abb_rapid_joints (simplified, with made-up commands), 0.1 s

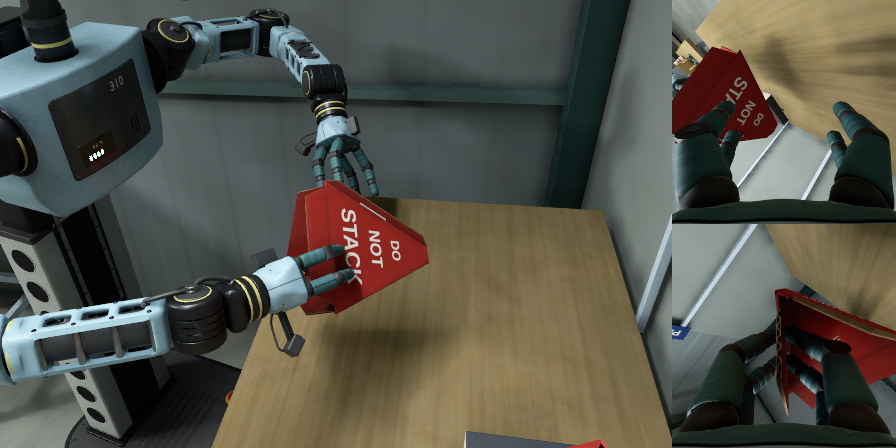R joints 59 56 -69 97 -34 25 -30, 582 -88 221, 45 88 -17, -70 23 -68, 0, tips 19 -7 130, 19 6 130, -19 7 130, -19 -5 130. L joints 54 76 -61 124 88 -37 -51, 492 157 181, 48 -63 -61, 24 76 -60, 102, tips 19 59 131, 19 -59 131, -19 -60 131, -19 59 131. Torso joints 679. Base. Camera 863 -663 761, -35 72 -59, 91 41 -5
T_ROB_R: MoveAbsJ [58.8,55.9,-68.7,97.0,-34.1,25.1,-29.7], v10, fine, tool0;
T_ROB_R: g_MoveTo 0.0;
T_ROB_R: Set_thumb [18.6,-6.6,130.0];
T_ROB_R: Set_index [18.6,6.0,129.9];
T_ROB_R: Set_middle [-18.6,7.5,130.4];
T_ROB_R: Set_ring [-18.6,-5.2,130.1];
T_ROB_L: MoveAbsJ [53.7,75.7,-61.1,124.0,87.5,-37.1,-51.4], v10, fine, tool0;
T_ROB_L: g_MoveTo 102.0;
T_ROB_L: Set_thumb [18.7,59.3,131.2];
T_ROB_L: Set_index [18.6,-58.9,131.1];
T_ROB_L: Set_middle [-18.6,-59.7,131.1];
T_ROB_L: Set_ring [-18.6,59.3,131.2];
Set_torso [679.1];
Set_base [0.0,0.0,0.0];

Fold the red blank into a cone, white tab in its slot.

T_ROB_R: MoveAbsJ [59.2,52.6,-65.3,90.3,-34.0,36.7,-38.0], v300, fine, tool0;
T_ROB_R: Set_thumb [18.7,13.7,118.4];
T_ROB_R: Set_index [18.6,-23.5,108.9];
T_ROB_R: Set_middle [-18.6,-24.1,108.9];
T_ROB_R: Set_ring [-18.6,21.8,111.9];
T_ROB_L: MoveAbsJ [55.0,71.4,-59.0,115.9,103.5,-44.4,-55.4], v400, fine, tool0;
T_ROB_L: g_MoveTo 102.8;
T_ROB_L: Set_thumb [18.7,59.5,131.3];
T_ROB_L: Set_index [18.6,-59.5,130.9];
T_ROB_L: Set_middle [-18.6,-60.5,131.1];
T_ROB_L: Set_ring [-18.6,59.3,131.3];
Set_base [-0.1,-0.1,0.0];
